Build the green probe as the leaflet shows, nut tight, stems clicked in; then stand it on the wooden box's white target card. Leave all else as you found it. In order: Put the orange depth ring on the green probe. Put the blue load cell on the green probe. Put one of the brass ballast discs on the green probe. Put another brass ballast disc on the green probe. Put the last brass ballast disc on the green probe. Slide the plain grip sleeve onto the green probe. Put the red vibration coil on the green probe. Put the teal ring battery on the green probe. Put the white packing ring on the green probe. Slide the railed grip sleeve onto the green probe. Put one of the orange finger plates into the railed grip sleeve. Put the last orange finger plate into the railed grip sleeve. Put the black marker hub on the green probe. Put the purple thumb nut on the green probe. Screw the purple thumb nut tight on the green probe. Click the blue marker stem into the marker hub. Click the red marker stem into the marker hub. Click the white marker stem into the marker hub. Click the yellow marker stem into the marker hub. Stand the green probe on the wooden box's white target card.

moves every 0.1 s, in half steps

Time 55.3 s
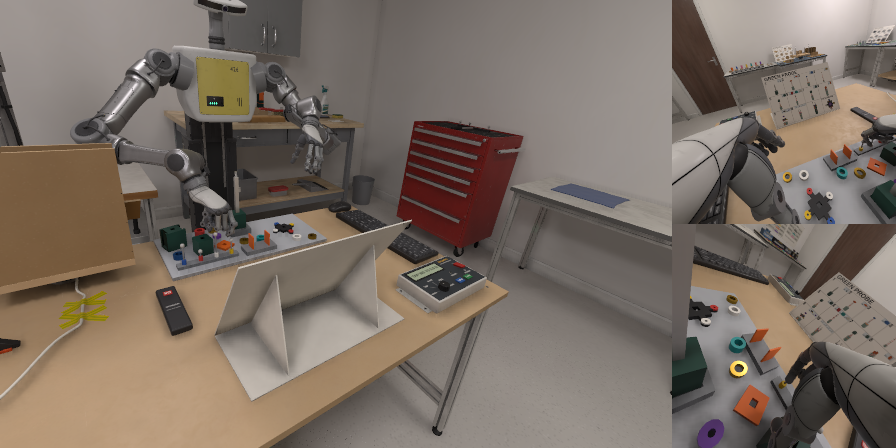C525 R421623478500600500592500461033t514517624i516585626m507547580r489544571e314568515 L476579538467591476440500580104t509510633i525388635m507387635r489387631e498577646

R500498503
hold
R500500503
R502512512
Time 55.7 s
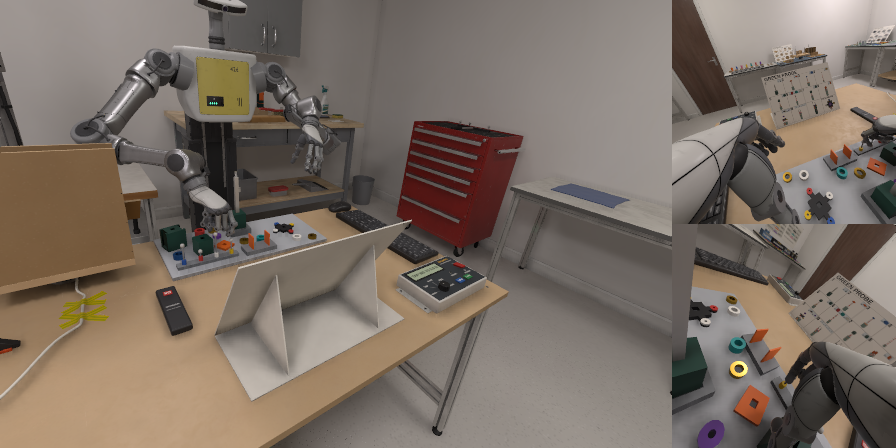C525 R421623478500600500592500461033t514517624i516585626m507547580r489544571e314568516 L476579538467591476440500580104t509510633i525388635m507387635r489387631e498577646

R505526519
R508536525
R508536522500498500500
R507534518
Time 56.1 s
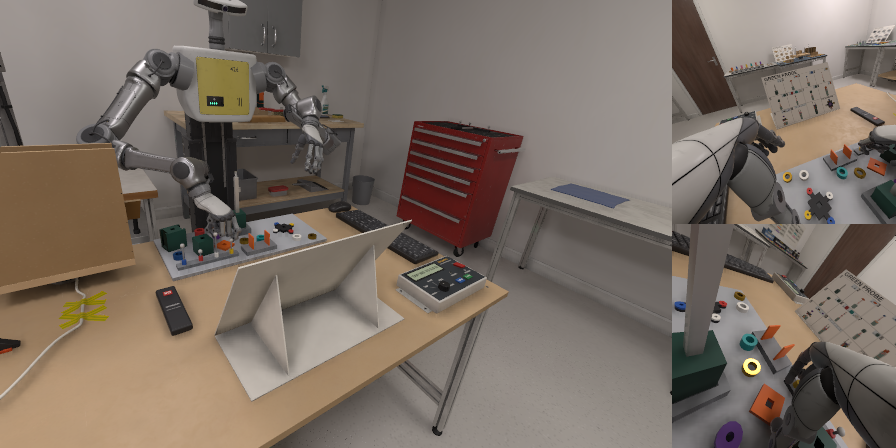C525 R423631482500600500592500461033t514517624i516585626m507547580r489544571e316572518 L476579538467591476440500580104t509510633i525388635m507387635r489387631e498577646

R503530510
R501528507
R500524506
R500514503
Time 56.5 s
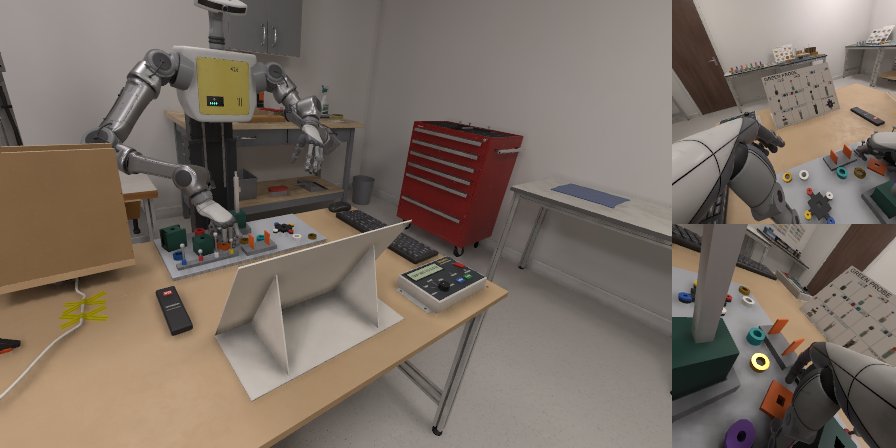C525 R423636483500600500592500461033t514517624i516585626m507547580r489544571e317575521 L476579538467591476440500580104t509510633i525388635m507387635r489387631e498577646

hold
R498498501
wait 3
Rt501503498i500497498
Rt501505498i500495498
hold
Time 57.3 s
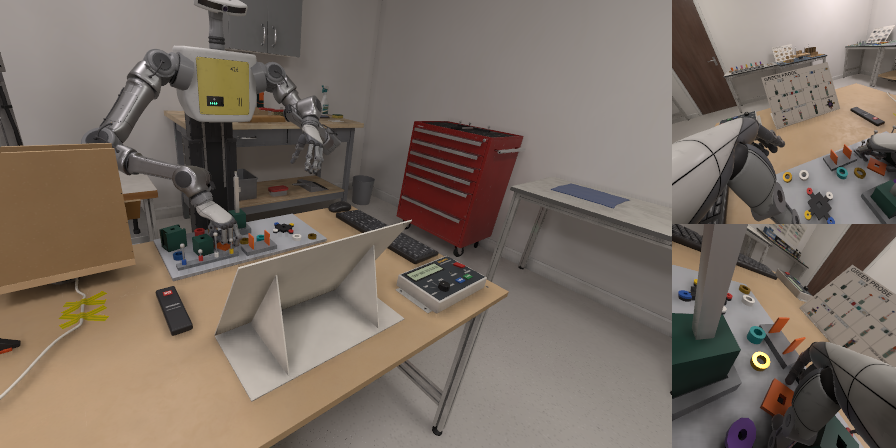C525 R423637483500600500592500461027t515521623i516581624m507547580r489544571e317576521 L476579538467591476440500580104t509510633i525388635m507387635r489387631e498577646

Ri500496499
Ri501495500
Rt500501500i501495500
Rt500502500i500498500
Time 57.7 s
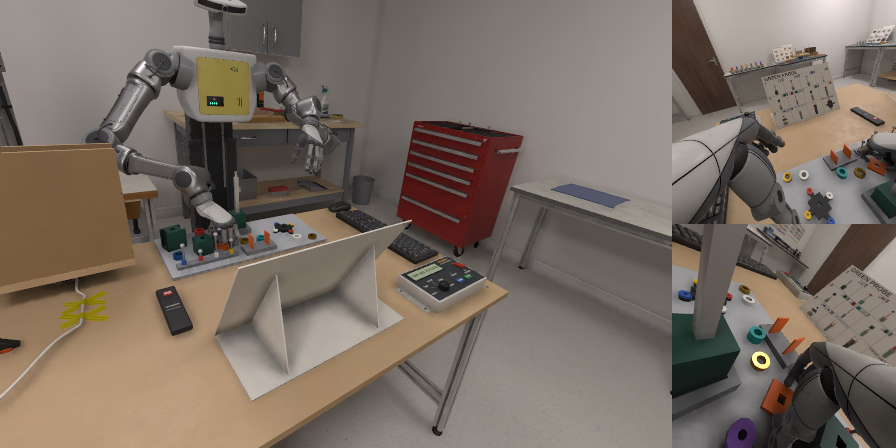C525 R423637483500600500592500461024t515521622i517577624m507547580r489544571e317576521 L476579538467591476440500580104t509510633i525388635m507387635r489387631e498577646

Rt500500499i500497499
Rt500504499i501494498m500500498r500500498
Rt500503499m500500497r500500497
R500494503t500505500m500500496r500500497
R500482503m500500497r500500497
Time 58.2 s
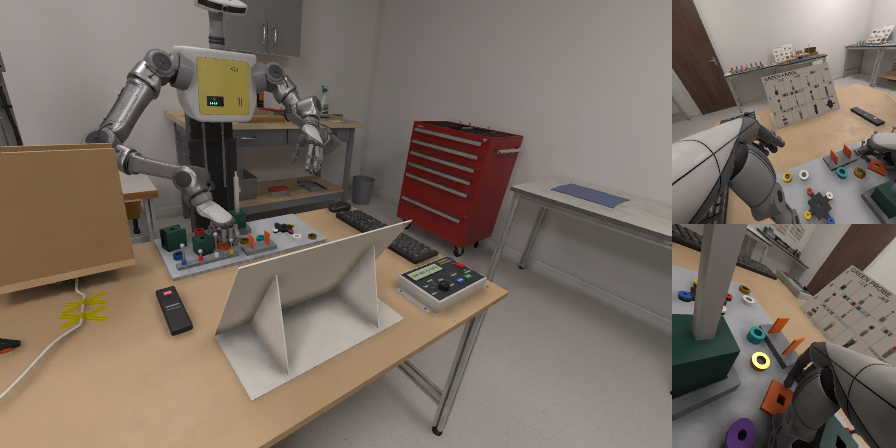C525 R423636483500600500592500461023t515521622i518575623m507547577r489544569e317576521 L476579538467591476440500580104t509510633i525388635m507387635r489387631e498577646

R501466502t500506499i500495499m500500497r500501497
R501450502t500507499i500494499m500500497
R508432506500504500500t501507498i501493498m500500497r500501497
R517414511500506500500t500508498i501491497m500501497e509474477
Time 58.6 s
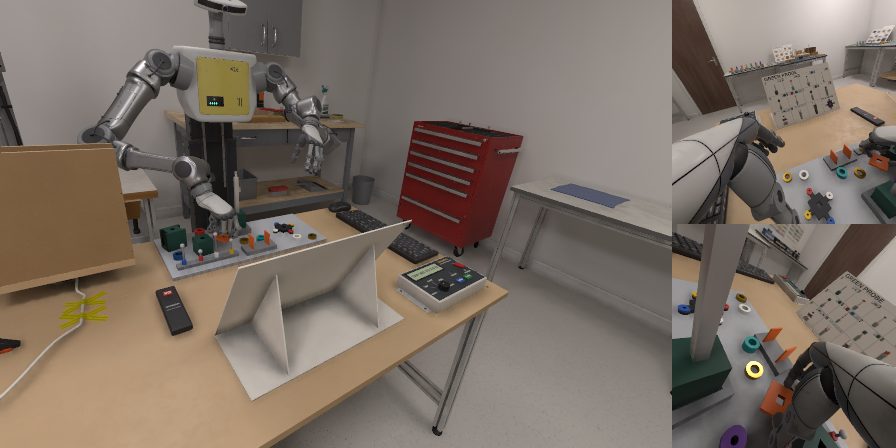C525 R424627484500600500592500461023t515522622i517575624m507547573r489545565e316573519 L476579538467591476440500580104t509510633i525388635m507387635r489387631e498577646

R524400513500508500500t501509498r500501497e518470472
R527396517500510500500t501510498i502489497m500501498e525468471
R527394519500510500500t501511498m500501497r500501498
R526392522500510500500
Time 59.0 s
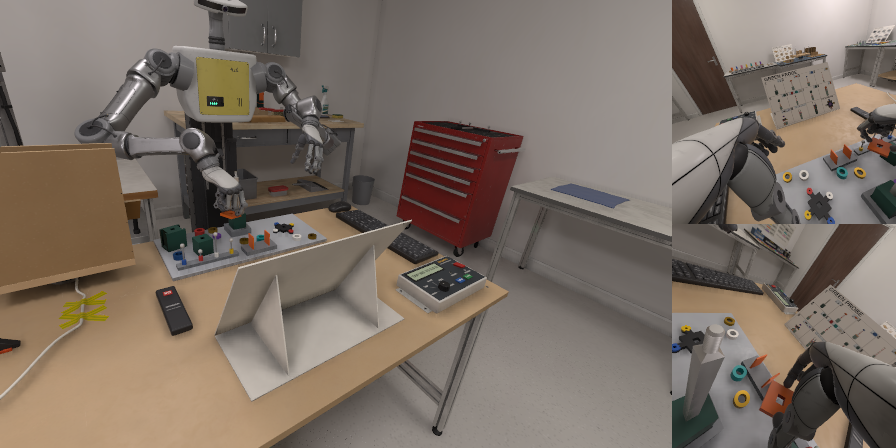C525 R428610486500600500589499455023t515522622i517575624m507548571r489546562e319567513 L476579538467591476440500580104t509510633i525388635m507387635r489387631e498577646

R519398529501516502500
R511406541501522502500
R499420555501528502500t501511498i501489496m500500499r500501499
R488434567500532500500
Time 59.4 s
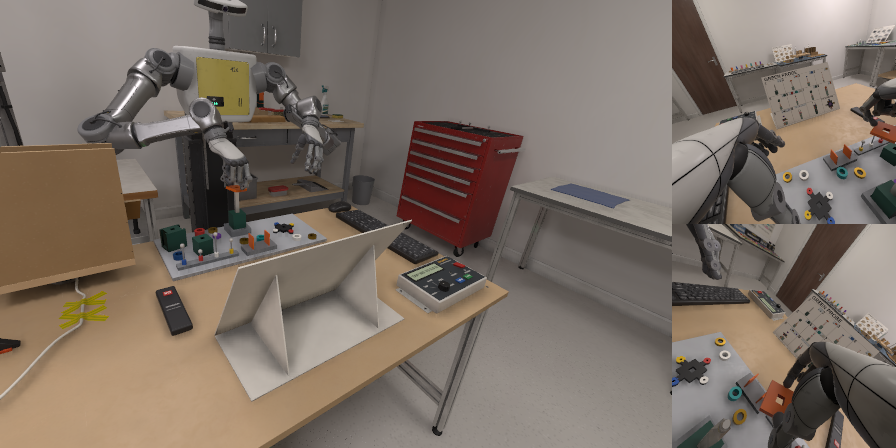C525 R431588494500600500581500442024t515522622i518575624m507549568r489546561e325563510 L476579538467591476440500580104t509510633i525388635m507387635r489387631e498577646

R480448572500536500500
R476458575501536502500
R479472565503532503500
R486490548500524503500
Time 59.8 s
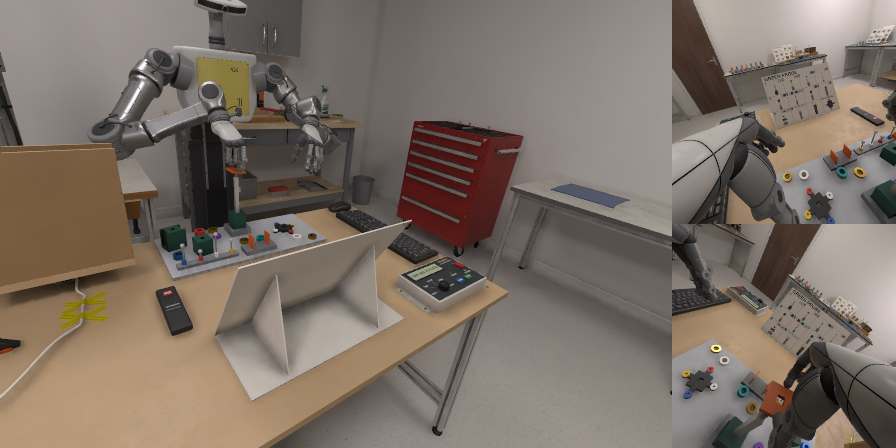C525 R427579508501600500565499424024t515522623i517575624m507549568r489547561e331566512 L476579538467591476440500580104t509510633i525388635m507387635r489387631e498577646

R490500529500514503500
R494502515
hold
L498498501
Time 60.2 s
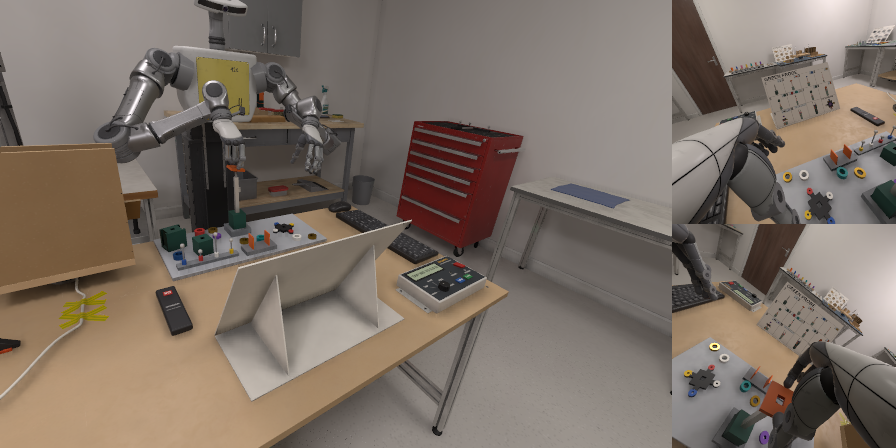C525 R426579512500600500560500420024t515522623i517575624m507549568r489547561e333568513 L476579538467591476440500580104t509510633i525388635m507387635r489387631e498577646

hold
R498498501503500497500
R497498500505502493500
R496498501508502488500
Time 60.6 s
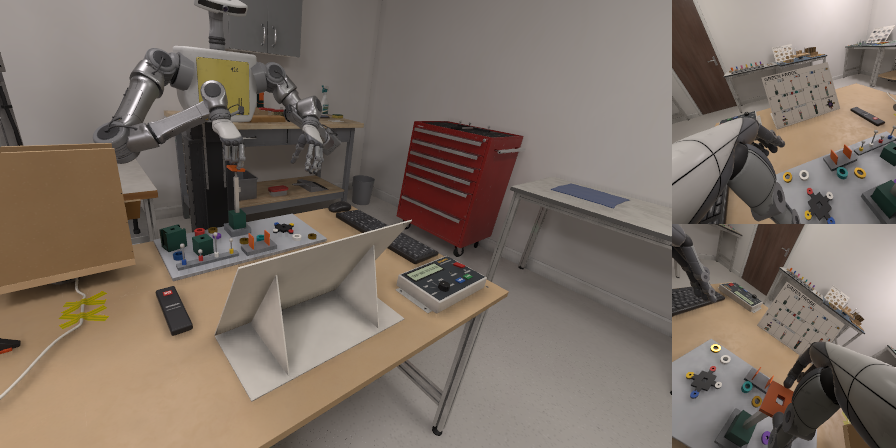C525 R426579512503600503559500420024t515522623i517575624m507549568r489547561e332569513 L476579538467591476440500580104t509510633i525388635m507387635r489387631e498577646

R496498501510502484500
R494496500510502484500
R494498500510502487500
R496498501508500491500
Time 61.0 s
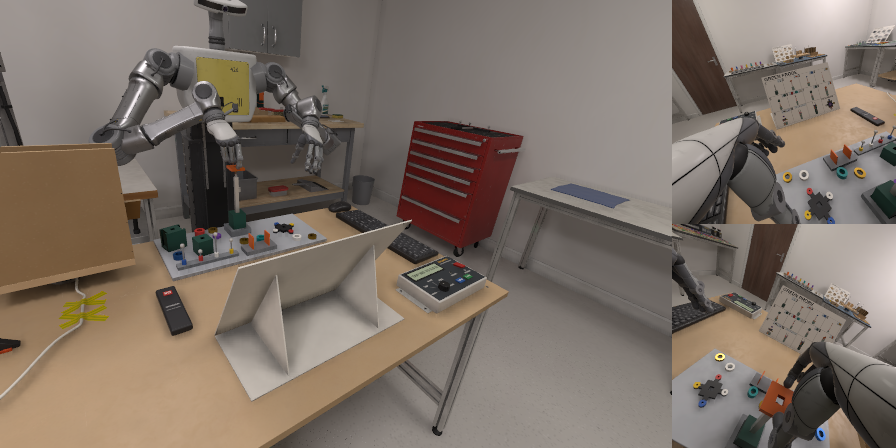C525 R426579512513599510558500419024t515522623i517575624m507549568r489547561e327572516 L476579538467591476440500580104t509510633i525388635m507387635r489387631e498577646

R498498501503500495500
hold
hold
hold
R500508503e496498498
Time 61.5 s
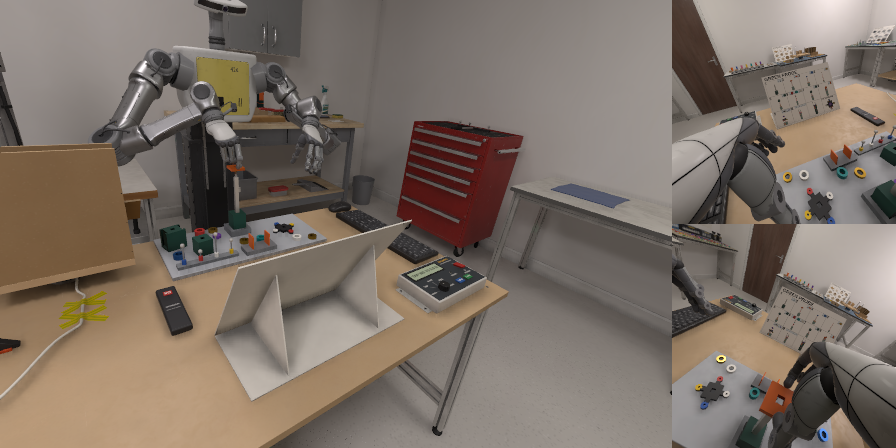C525 R426579512515598510559500419024t515522623i517575624m507549568r489547561e326572517 L476579538467591476440500580104t509510633i525388635m507387635r489387631e498577646

R498518501497498500500
R498524501
R498524501
R500522503
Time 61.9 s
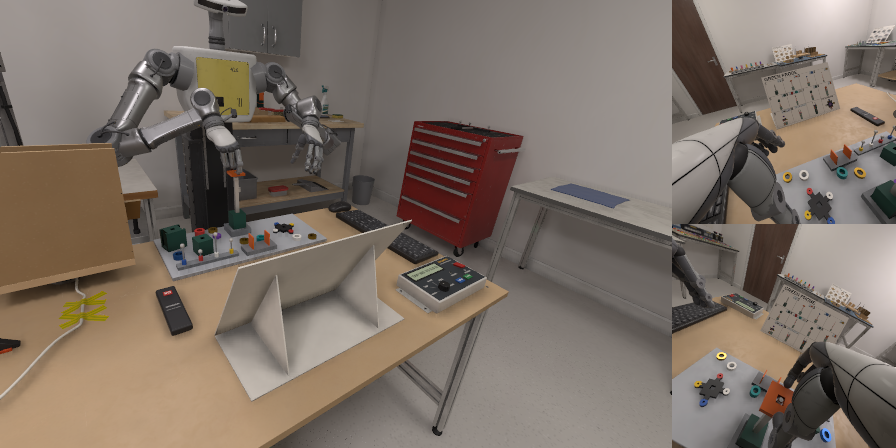C525 R426583512515598509559499419024t515522623i517575624m507549568r489547561e324573518 L476579538467591476440500580104t509510633i525388635m507387635r489387631e498577646

R498522501502500499500
R498522501
R498524501503500495500
R498528501508500488500
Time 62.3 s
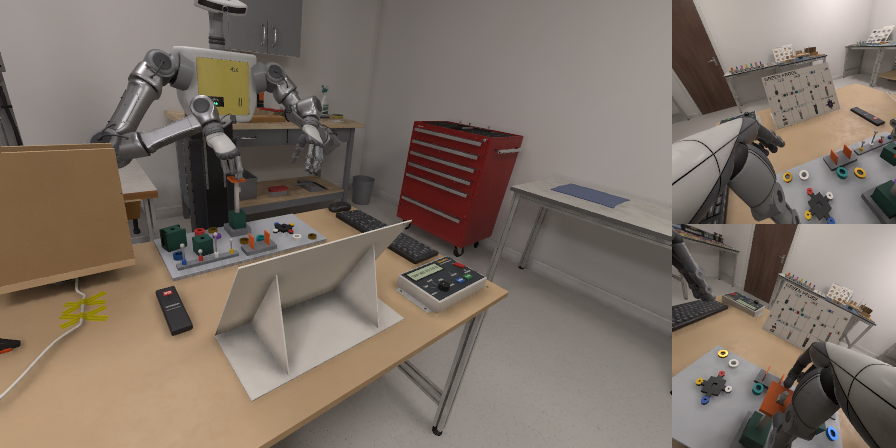C525 R426589512517598511559499420024t515522623i517575624m507549568r489547561e322576520 L476579538467591476440500580104t509510633i525388635m507387635r489387631e498577646

R496534501511500483500
R494542500511500483500
R494548500511500485500
R498556501
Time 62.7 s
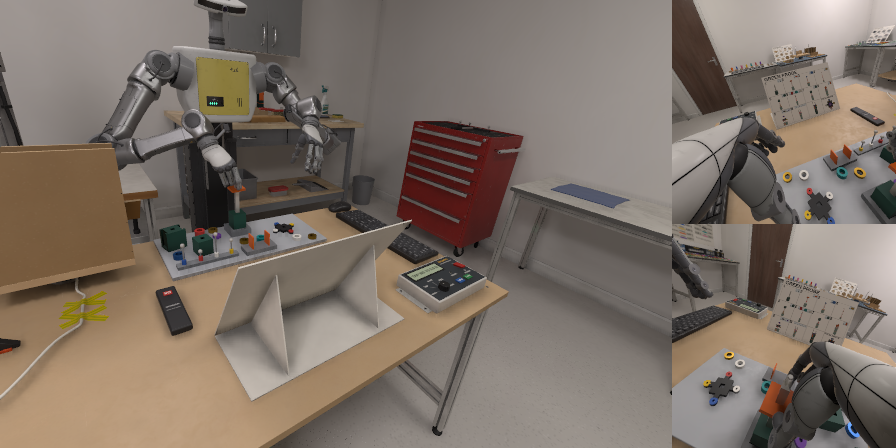C525 R426598512527594520559500420024t515522623i517575624m507549568r489547561e314581527 L476579538467591476440500580104t509510633i525388635m507387635r489387631e498577646

R500562503502502496500
R500564503
R498564501
R498560501
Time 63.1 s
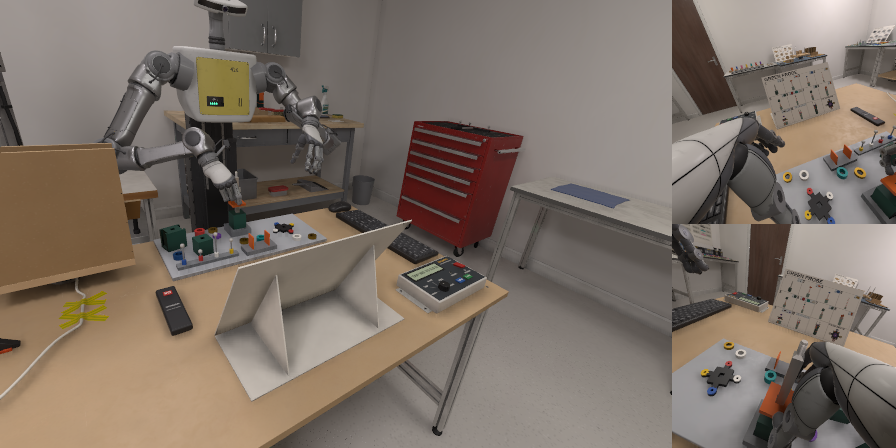C525 R426611512528594520559500419024t515522623i517575624m507549568r489547561e311586533 L476579538467591476440500580104t509510633i525388635m507387635r489387631e498577646

R500552503e494512518
R500532503e496504508
Re498500501
hold
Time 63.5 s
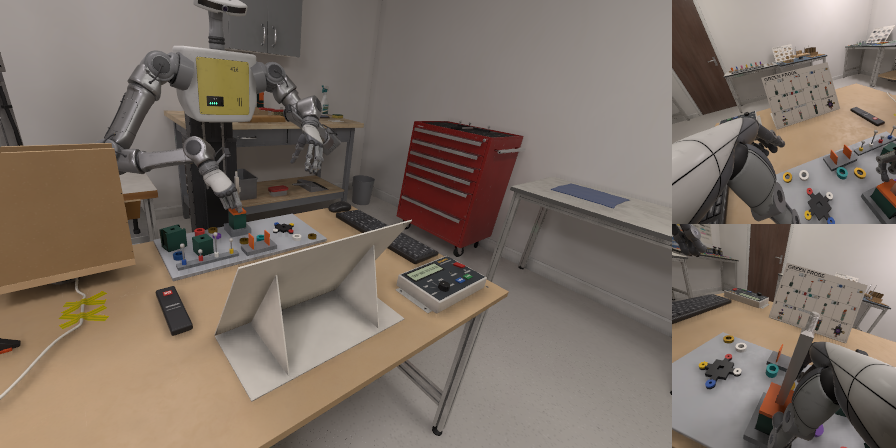C525 R426617512528594520559499419024t515522622i517575624m507549568r489547561e310588536 L476579538467591476440500580104t509510633i525388635m507387635r489387631e498577646

hold
Rt501508498i501491497
R498498501t500503499i500497499
Rt500499500i500501500
hold
Rt500498500i500502500
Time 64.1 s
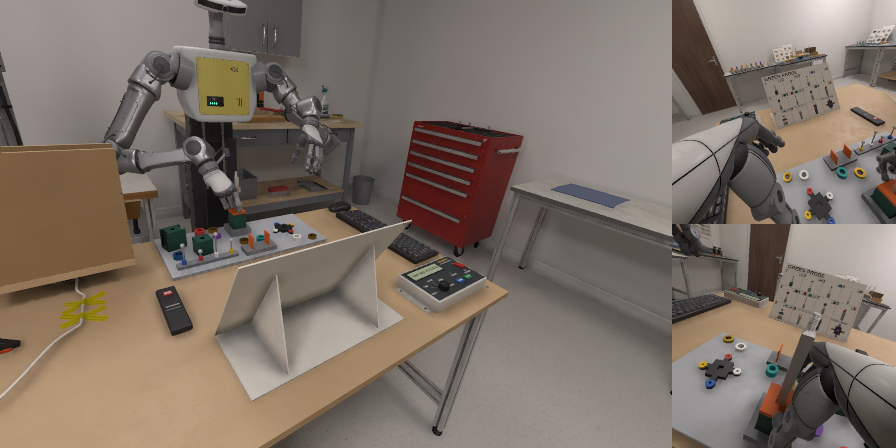C525 R426617512528594520559499419024t515522622i517576624m507549568r489547561e310588536 L476579538467591476440500580104t509510633i525388635m507387635r489387631e498577646

Rt499497500i499505500m500499504r500499503
Rt499494503i499508500m500498507r500497506
Ri499508502m500498508r500497507
Rm500500507r500498506
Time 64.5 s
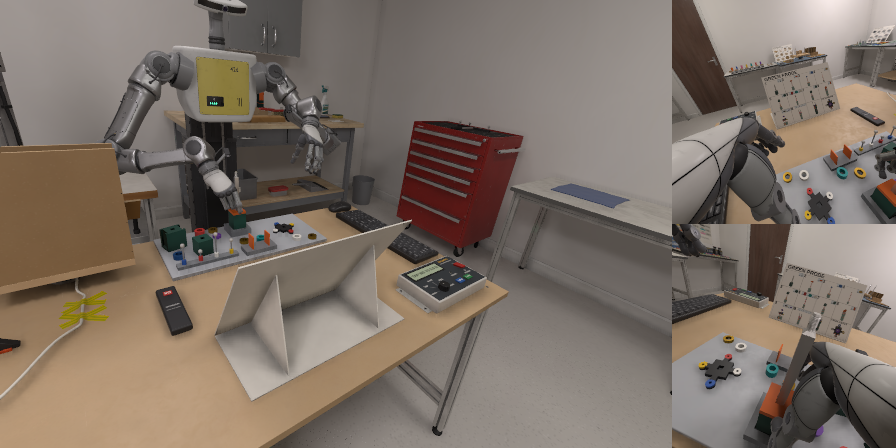C525 R426617512528594520559499419033t514516625i516583625m507547574r489544566e310588536 L476579538467591476440500580104t509510633i525388635m507387635r489387631e498577646

Rt500499500i500502501m500500505r500499504
Rt500501499r500500503
R498496501m500500502
hold
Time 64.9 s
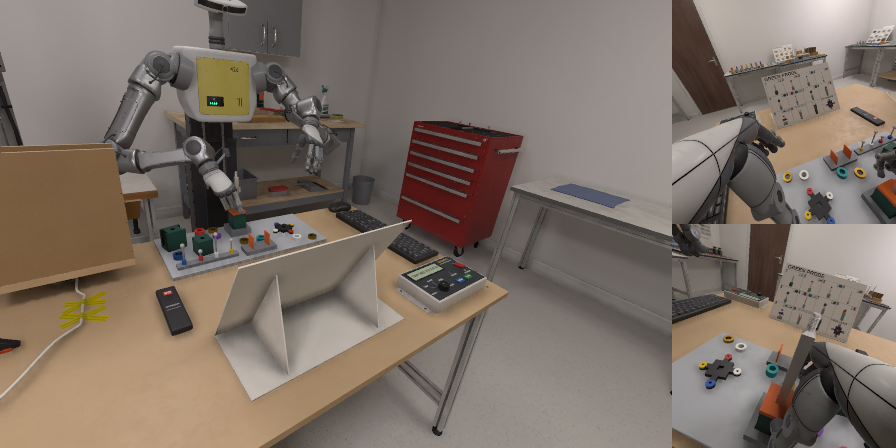C525 R426617512528594520559499419033t514517624i516585626m507547579r489544571e310588536 L476579538467591476440500580104t509510633i525388635m507387635r489387631e498577646

R495494497
R488494492
R476490484
R464486476
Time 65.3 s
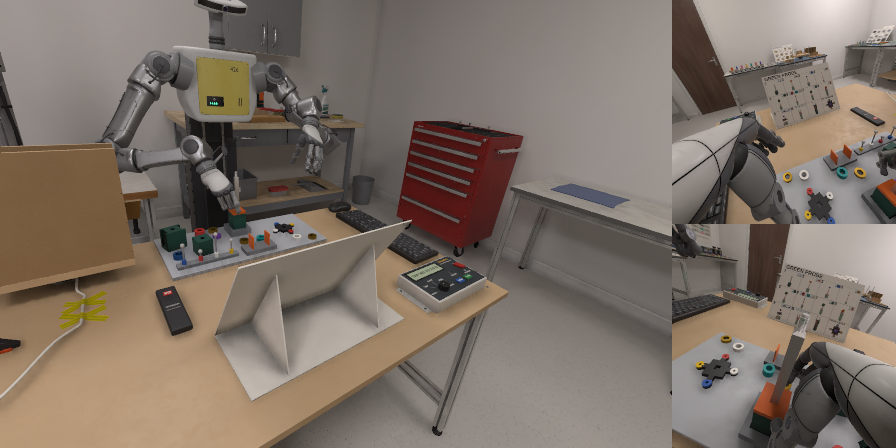C525 R423616510528594520559499419033t514517624i516585626m507547580r489544571e308587535 L476579538467591476440500580104t509510633i525388635m507387635r489387631e498577646

R453478466498504501500
R448476457498510504500
R452480449496520508500
R458486444493530511500
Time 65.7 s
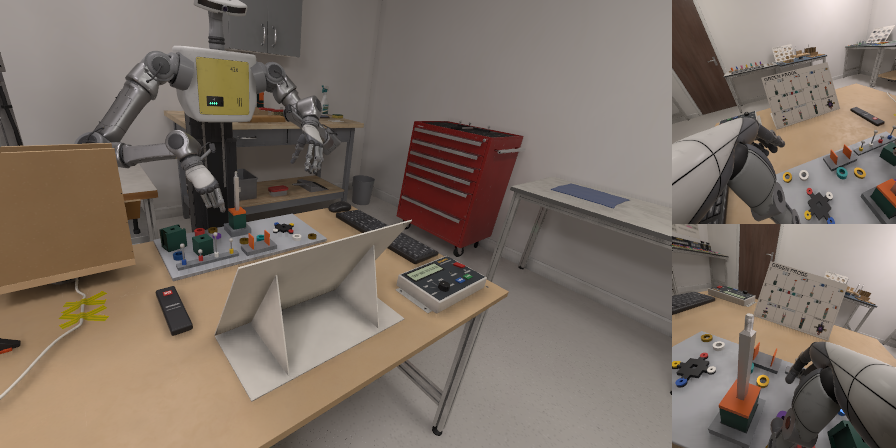C525 R415612502527595517555499416033t514517624i516585626m507547580r489544571e301582533 L476579538467591476440500580104t509510633i525388635m507387635r489387631e498577646

R465492443493534514500
R467494442493536514500
R465500443494536515500
R465506443494536515500e524500488
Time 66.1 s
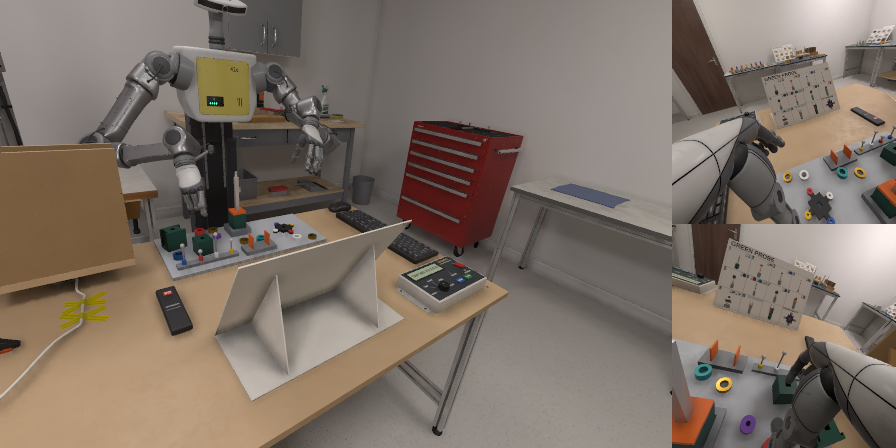C525 R406611489521598507531500405033t514517624i516585626m507547580r489544571e303583532 L476579538467591476440500580104t509510633i525388635m507387635r489387631e498577646

R464512441494536515500e527498485
R465516440497536515500
R467524442497536515500
R467530442497536515500
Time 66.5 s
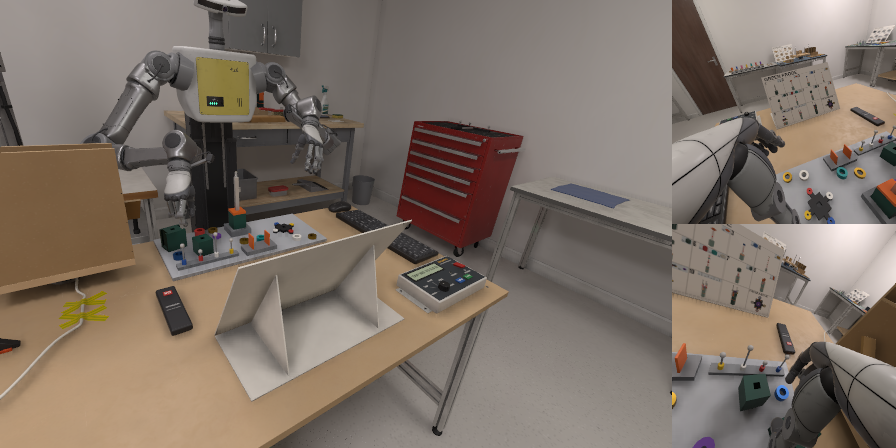C525 R399614477513599502509500400033t514517624i516585626m507547580r489544571e308583530 L476579538467591476440500580104t509510633i525388635m507387635r489387631e498577646

R468534443500536516500
R468532446502534514500
R473528455500528513500
R479520466499522511500e528496487
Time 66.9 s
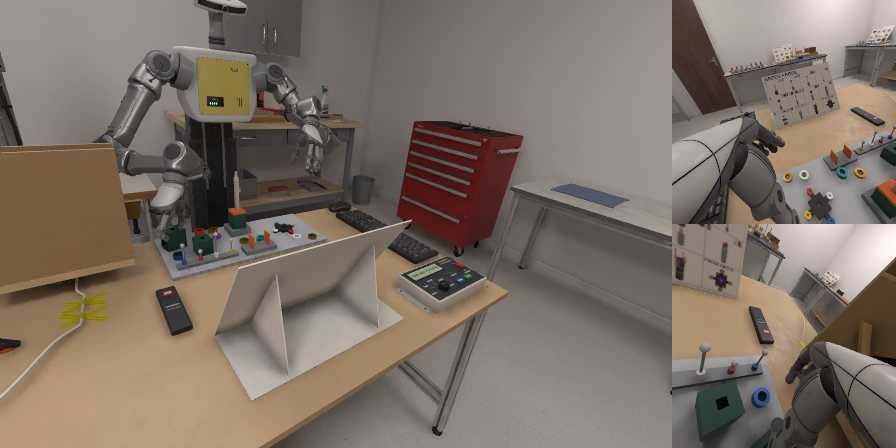C525 R391622465503600501483501401033t514517624i516585626m507547580r489544571e315583529 L476579538467591476440500580104t509510633i525388635m507387635r489387631e498577646

R490510482e518494490
R496502495498506501500
hold
hold
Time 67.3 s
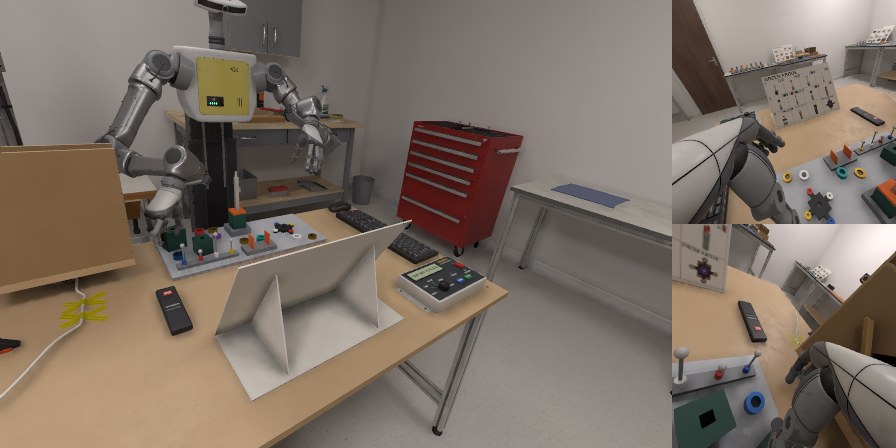C525 R390623462500600500477500403033t514517624i516585626m507547580r489544571e317583528 L476579538467591476440500580104t509510633i525388635m507387635r489387631e498577646

R510514499t500501499i500498498
R519528497t501504498i501495498
R523536496i501495498
R520534496498498501500i501495499
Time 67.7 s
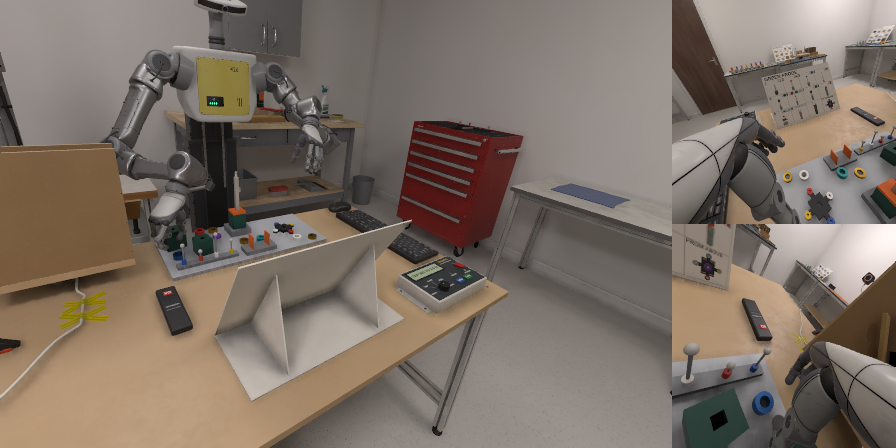C525 R393627461500600500477500403029t514519623i517582624m507547580r489544571e320584528 L476579538467591476440500580104t509510633i525388635m507387635r489387631e498577646

R516532497i500496500
R510530499t500502500
R504528502
R500524503t500503500
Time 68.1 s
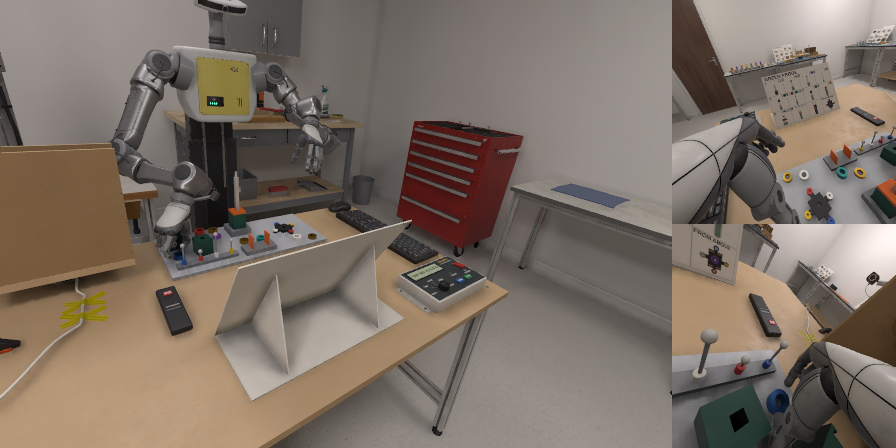C525 R396635461499600500478500403024t515522622i517577624m507547580r489544571e323585529 L476579538467591476440500580104t509510633i525388635m507387635r489387631e498577646

R498514501t500501500i500498500
Rt500504499i501495498m500500499r500500499
Rt500501500i500501500m500500501r500500501
Ri500502500
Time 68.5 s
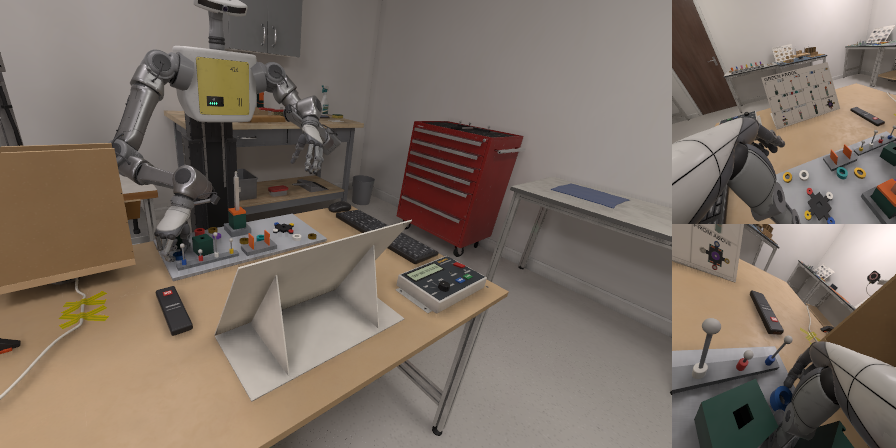C525 R396637461500600500478500403020t515524622i517574623m507547580r489544571e323586530 L476579538467591476440500580104t509510633i525388635m507387635r489387631e498577646

Rt500501500i500499501m500500501r500500501
Rt501505500i501495500
hold
Rt501505500i501495500
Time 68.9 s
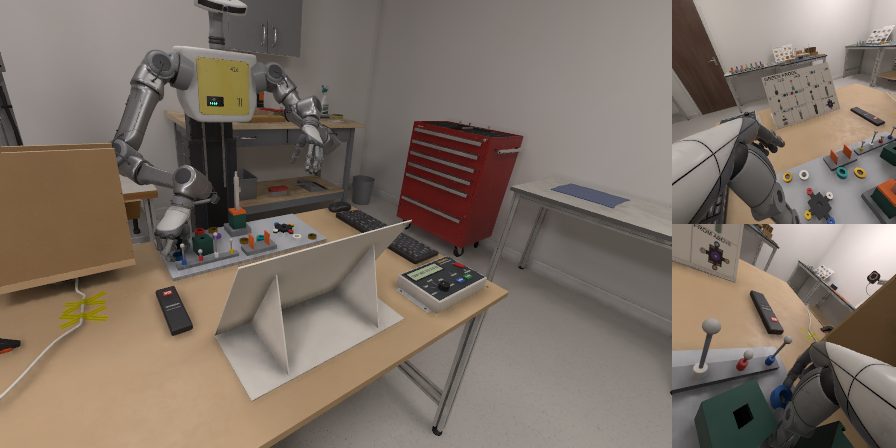C525 R396637461500600500478500403016t516527622i518573624m507547581r489544572e323586530 L476579538467591476440500580104t509510633i525388635m507387635r489387631e498577646

Rt500501500i500498500
Rt500504499i500495498m500500498r500500498
Rt501508498i501492497m500500496r500500497
Rt500508498i501492497r500500497
R500496503t501509498i502491497m500500497r500500497
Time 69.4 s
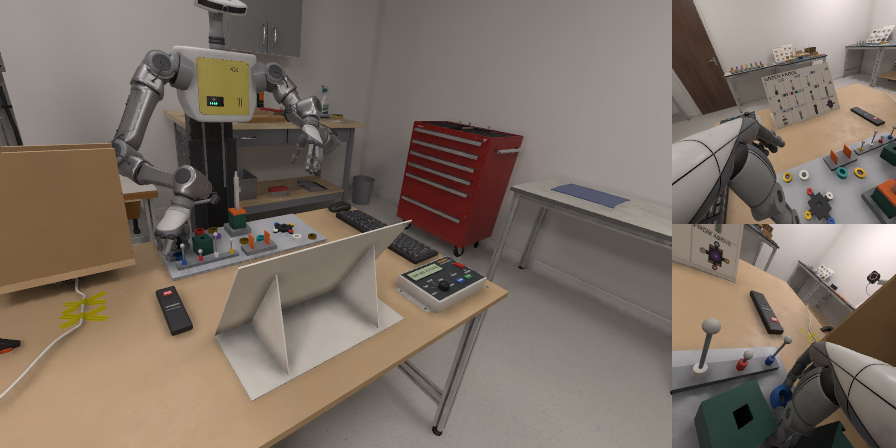C525 R395637461500600500478500403015t516528622i518571623m507547578r489544569e323586530 L476579538467591476440500580104t509510633i525388635m507387635r489387631e498577646

R500486503t500509498m500500497r500500497
R500474503t500509498i501491497m500500497r500500497e500490487
R501458504t501509498m500500497r500500497
R504444507500496500500t500509498m500500497r500501497
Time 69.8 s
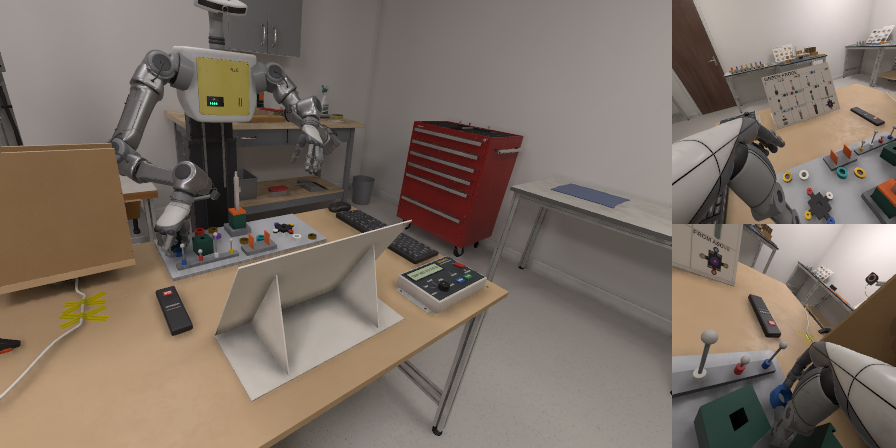C525 R396633461500600499478499403014t516529622i518571623m507547574r489544565e322585528 L476579538467591476440500580104t509510633i525388635m507387635r489387631e498577646

R512430521500488500500
R520418536500480500500t500509498m500500497r500501497
R527418548501472502500e490482482
R532424557501468502500t500509498m500501497r500501498e493480482
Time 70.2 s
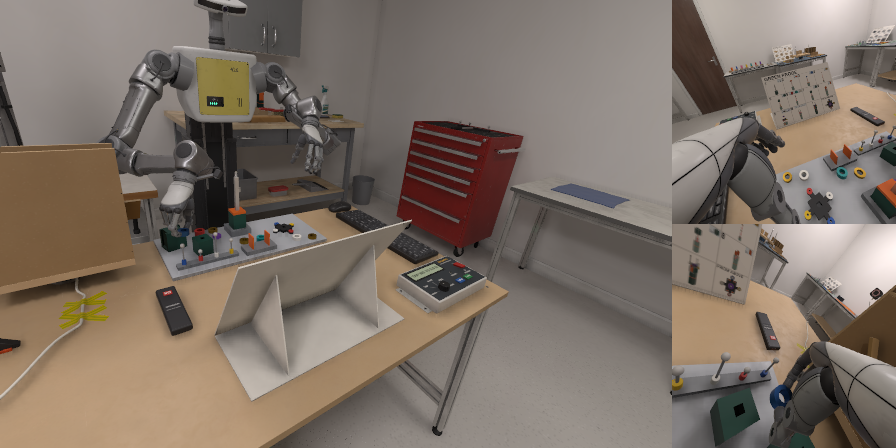C525 R399618467500600499490499400014t516529622i518571623m507547570r489545562e320582526 L476579538467591476440500580104t509510633i525388635m507387635r489387631e498577646

R536434561501466502500e497484484
R537440563502464499500t500509498m500501498r500501499
R538446564503462500500t500509498m500501499r500501499
R537446563501462502500t500509498
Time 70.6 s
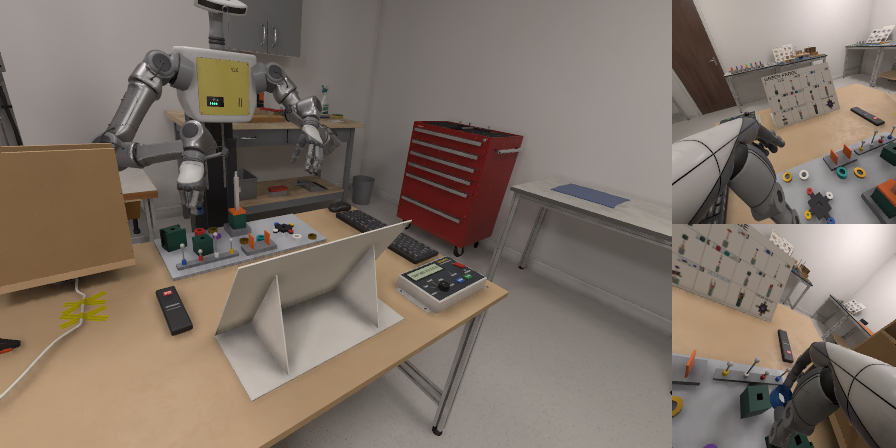C525 R407605479500600499515499401015t516529622i518571623m507548568r489546560e319579524 L476579538467591476440500580104t509510633i525388635m507387635r489387631e498577646

R537446563501464502500t500509498
R536444564502464499500t500509498
R537444566502462499500t500509498e516480482
R537446566503462500500t500509498e519478479
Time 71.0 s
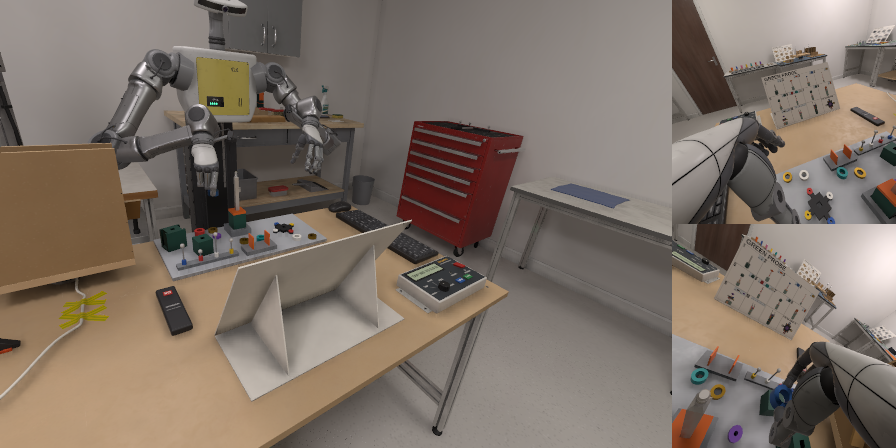C525 R414595492500600499540499408015t516529622i518571623m507549568r489547560e321577521 L476579538467591476440500580104t509510633i525388635m507387635r489387631e498577646

R538446564503462500500t500509498e526478478
R538446564502464499500t500509498
R537446563500464500500t500509498
R535450560500466500500t500509498
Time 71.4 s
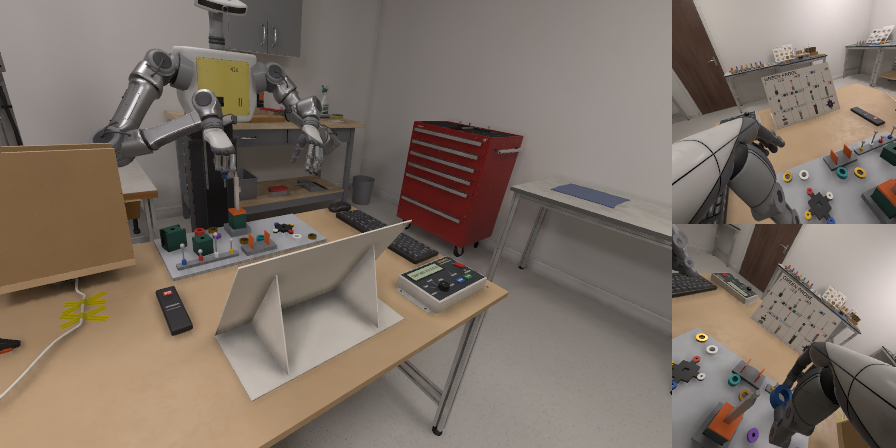C525 R421585503500600499559499420015t516529622i518571623m507549568r489547560e327573517 L476579538467591476440500580104t509510633i525388635m507387635r489387631e498577646

R527468548503472500500t500509498
R518486534503480500500t500509498
R510496518t500509498
R504498507t500509498
